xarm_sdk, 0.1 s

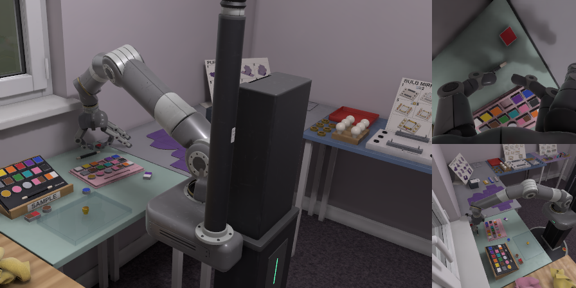R 756 -211 35, 6 -19 -98, -66 -74 10, 28, tips 0 -27 158, 30 125 157, 0 24 160, -30 124 157. Base. Camera -504 877 756, 50 -78 -39, -83 -56 7
arm.set_servo_cartesian([756.2, -211.4, 34.7, 174.0, -9.8, -40.5])
arm.set_gripper_position(155)
arm.move_thumb(0.0, -26.6, 158.3)
arm.move_index(30.3, 124.5, 156.9)
arm.move_middle(0.0, 24.3, 160.4)
arm.move_ring(-30.3, 124.5, 156.9)
base.move(0.0, 0.0, 0.0)

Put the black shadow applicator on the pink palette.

arm.set_servo_cartesian([756.6, -212.0, 30.5, 174.1, -9.9, -40.4])
arm.set_gripper_position(154)
arm.move_thumb(0.0, -26.7, 158.2)
arm.move_index(30.3, 124.0, 157.5)
arm.move_middle(0.0, 24.4, 160.3)
arm.move_ring(-30.3, 124.0, 157.4)
base.move(-0.1, 0.0, 0.0)
